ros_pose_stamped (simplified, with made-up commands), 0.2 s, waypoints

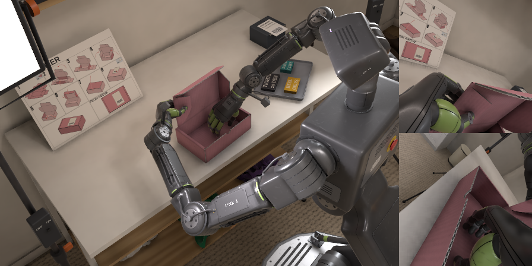R 504 -37 818, 22 0 -98, 13 99 3, 49, tips 13 18 124, 20 83 125, 4 81 125, -13 82 121, -27 84 110. L 594 73 955, -9 -92 -37, -100 9 0, 9, tips 15 -37 123, 21 -61 125, 4 -61 125, -13 -61 122, -28 -60 109. Base. Camera -294 837 2017, 51 -48 -72, -74 -67 -9
right_pose: {position: {x: 0.5039, y: -0.0368, z: 0.8177}, orientation: {x: 0.068, y: 0.992, z: 0.005, w: 0.108}}
right_gripper: {position: 0.0493}
right_thumb: {thumb_x: 0.0129, thumb_y: 0.0179, thumb_z: 0.1237}
right_index: {index_x: 0.0202, index_y: 0.0834, index_z: 0.1253}
right_middle: {middle_x: 0.0044, middle_y: 0.0811, middle_z: 0.1251}
right_ring: {ring_x: -0.0127, ring_y: 0.0820, ring_z: 0.1213}
right_little: {little_x: -0.0274, little_y: 0.0835, little_z: 0.1095}
left_pose: {position: {x: 0.5935, y: 0.0729, z: 0.9554}, orientation: {x: 0.559, y: -0.611, z: 0.377, w: 0.415}}
left_gripper: {position: 0.0090}
left_thumb: {thumb_x: 0.0151, thumb_y: -0.0371, thumb_z: 0.1234}
left_index: {index_x: 0.0205, index_y: -0.0611, index_z: 0.1254}
left_middle: {middle_x: 0.0042, middle_y: -0.0612, middle_z: 0.1249}
left_ring: {ring_x: -0.0127, ring_y: -0.0609, ring_z: 0.1225}
left_little: {little_x: -0.0277, little_y: -0.0604, little_z: 0.1095}
base: {forward: 0.0000, left: 0.0000, turn_left: 0.000}

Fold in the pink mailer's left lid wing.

right_pose: {position: {x: 0.5021, y: -0.0426, z: 0.8032}, orientation: {x: 0.068, y: 0.992, z: -0.007, w: 0.103}}
right_gripper: {position: 0.0513}
right_thumb: {thumb_x: 0.0151, thumb_y: 0.0137, thumb_z: 0.1245}
right_index: {index_x: 0.0213, index_y: 0.0797, index_z: 0.1250}
right_middle: {middle_x: 0.0045, middle_y: 0.0804, middle_z: 0.1251}
right_ring: {ring_x: -0.0127, ring_y: 0.0822, ring_z: 0.1213}
right_little: {little_x: -0.0274, little_y: 0.0826, little_z: 0.1094}
left_pose: {position: {x: 0.5932, y: 0.0753, z: 0.9543}, orientation: {x: 0.560, y: -0.611, z: 0.376, w: 0.415}}
left_gripper: {position: 0.0112}
left_thumb: {thumb_x: 0.0151, thumb_y: -0.0344, thumb_z: 0.1229}
left_index: {index_x: 0.0205, index_y: -0.0639, index_z: 0.1248}
left_middle: {middle_x: 0.0042, middle_y: -0.0646, middle_z: 0.1243}
left_ring: {ring_x: -0.0128, ring_y: -0.0652, ring_z: 0.1214}
left_little: {little_x: -0.0277, little_y: -0.0653, little_z: 0.1094}
base: {forward: 0.0002, left: -0.0002, turn_left: 0.000}
